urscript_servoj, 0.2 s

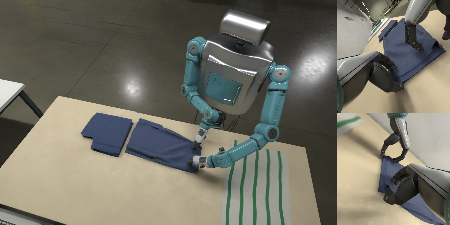R joints 18 0 -55 98 -25 -86 60, 410 15 854, 8 -1 -100, 99 -11 8, 46, tips 15 16 124, 21 77 126, 4 78 126. L joints 50 19 -54 62 77 -54 -51, 537 68 856, 3 -8 -100, -32 95 -8, 48, tips 15 -16 125, 21 -78 125, 4 -78 125. Torso joints 380. Base. Camera 995 156 1951, -51 -32 -80, -54 84 1
servoj([0.3222, -0.0039, -0.9649, 1.7023, -0.4379, -1.4927, 1.0540]) # right
rq_move(133) # right
set_thumb([0.015, 0.016, 0.124]) # right
set_index([0.021, 0.077, 0.126]) # right
set_middle([0.004, 0.078, 0.126]) # right
servoj([0.8751, 0.3282, -0.9434, 1.0873, 1.3431, -0.9489, -0.8905]) # left
rq_move(129) # left
set_thumb([0.015, -0.016, 0.125]) # left
set_index([0.021, -0.078, 0.125]) # left
set_middle([0.004, -0.078, 0.125]) # left
set_torso([0.380])
set_base([0.000, 0.000, 0.0000])

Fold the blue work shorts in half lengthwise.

servoj([0.3167, -0.0021, -0.9653, 1.6685, -0.4422, -1.4569, 1.0716]) # right
set_index([0.021, 0.076, 0.126]) # right
set_middle([0.004, 0.078, 0.125]) # right
servoj([0.8649, 0.3038, -0.9362, 1.0327, 1.3584, -0.9285, -0.9395]) # left
set_thumb([0.015, -0.015, 0.125]) # left
set_middle([0.004, -0.079, 0.125]) # left
set_base([0.000, 0.000, 0.0002])
